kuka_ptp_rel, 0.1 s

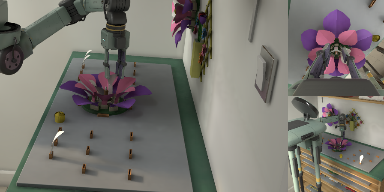R joints -57 109 65 114 -117 -103 -4, 616 -36 156, 1 0 -100, -87 -49 0, 35. Torso joints 575. Base. Camera 668 -1512 695, 4 92 -39, 100 -1 8

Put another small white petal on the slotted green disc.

PTP_REL {A1 0.12, A2 -0.16, A3 0.43, A4 0.22, A5 0.18, A6 0.03, A7 -0.12}
GRIP(34.3)
